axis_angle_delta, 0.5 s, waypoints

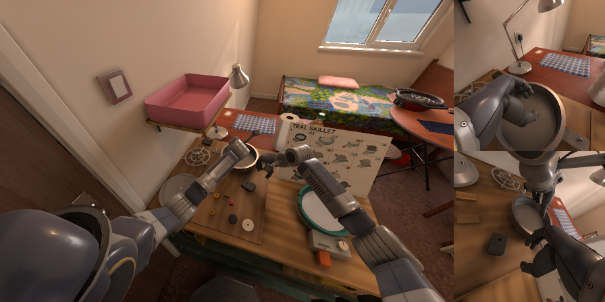R 592 -11 101, -1 -1 -100, 70 72 -1, 36, tips 14 22 125, 24 73 125, 6 72 125, -10 40 66, -21 39 60. L 716 118 113, 47 -32 -82, -65 -75 -8, 35, tips 15 -22 124, 24 -72 125, 7 -72 125, -10 -40 66, -21 -39 60. Base. Camera 113 24 675, 69 21 -69, 30 -96 0

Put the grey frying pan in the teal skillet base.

right position: 6.2 7.9 -1.6; rotation: 0.31 -0.83 0.47 1.0; thumb: 0.0 0.0 0.0; index: 0.0 0.0 0.0; middle: 0.0 0.1 0.1; ring: 0.0 0.0 0.0; little: 0.0 0.0 0.0
left position: 7.5 9.5 -2.9; rotation: -0.39 -0.74 0.55 0.2; gripper: 3.5; thumb: 0.0 0.0 0.0; index: 0.0 0.1 0.0; middle: 0.0 0.0 0.0; ring: 0.1 0.0 0.0; little: 0.0 0.0 0.0
base: 0.0 0.0 0.0
